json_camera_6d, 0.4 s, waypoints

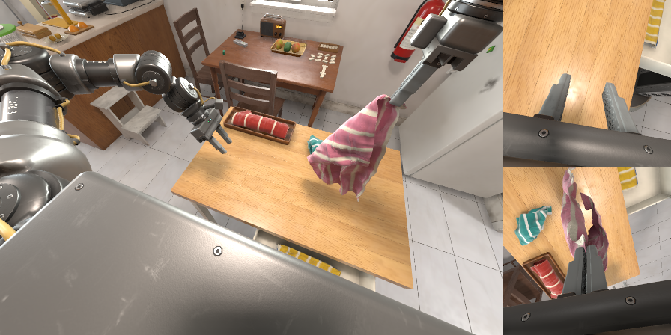R 285 -135 324, -12 59 80, -50 66 -56, 2. L -94 -80 604, 54 61 58, -30 78 -55, 41. Base. Camera 1520, 0 -54 -84
{"right": {"position": [0.285, -0.135, 0.324], "rotation": [0.861, 0.462, -0.215, -0.495, 0.661, -0.564], "gripper": 0.002}, "left": {"position": [-0.094, -0.080, 0.604], "rotation": [0.790, -0.124, -0.600, -0.297, 0.779, -0.552], "gripper": 0.041}, "base": [0.000, 0.000, 0.000]}

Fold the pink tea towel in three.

{"right": {"position": [0.199, -0.156, 0.326], "rotation": [0.888, 0.439, -0.139, -0.430, 0.683, -0.590], "gripper": 0.001}, "left": {"position": [-0.094, -0.080, 0.605], "rotation": [0.791, -0.123, -0.599, -0.297, 0.779, -0.552], "gripper": 0.041}, "base": [0.000, 0.000, 0.000]}
